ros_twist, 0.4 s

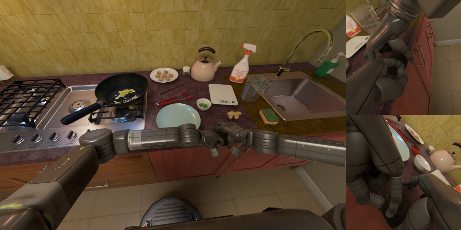R 382 -296 9, 20 1 -98, 92 34 19, 96, tips 15 -12 123, 24 106 124, 6 106 125, -10 40 66, -21 39 59. L 320 -225 4, -16 -22 -96, -56 82 -9, 0, tips 33 -78 95, 29 -110 121, 6 -40 64, -10 -38 59, -22 -38 54. Base. Head -6 48. Camera 70 -11 559, 66 -7 -75, -10 -99 0

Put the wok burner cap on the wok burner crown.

right_twist: {linear: {x: 0.003, y: 0.002, z: -0.003}, angular: {x: 0.00, y: -0.01, z: 0.00}}
right_gripper: {position: 0.096}
right_thumb: {thumb_x: 0.000, thumb_y: 0.000, thumb_z: 0.000}
right_index: {index_x: 0.000, index_y: 0.000, index_z: 0.000}
right_middle: {middle_x: 0.000, middle_y: 0.000, middle_z: 0.000}
right_ring: {ring_x: 0.000, ring_y: 0.000, ring_z: 0.000}
right_little: {little_x: 0.000, little_y: 0.000, little_z: 0.000}
left_twist: {linear: {x: 0.000, y: 0.001, z: -0.003}, angular: {x: 0.00, y: 0.00, z: 0.00}}
left_gripper: {position: 0.000}
left_thumb: {thumb_x: 0.000, thumb_y: 0.000, thumb_z: 0.000}
left_index: {index_x: 0.000, index_y: 0.000, index_z: 0.000}
left_middle: {middle_x: 0.000, middle_y: 0.000, middle_z: 0.000}
left_ring: {ring_x: 0.000, ring_y: 0.000, ring_z: 0.000}
left_little: {little_x: 0.000, little_y: 0.000, little_z: 0.000}
cmd_vel: {linear: {x: 0.000, y: 0.000}, angular: {z: 0.000}}
head: {pan: 0.00, tilt: 0.00}
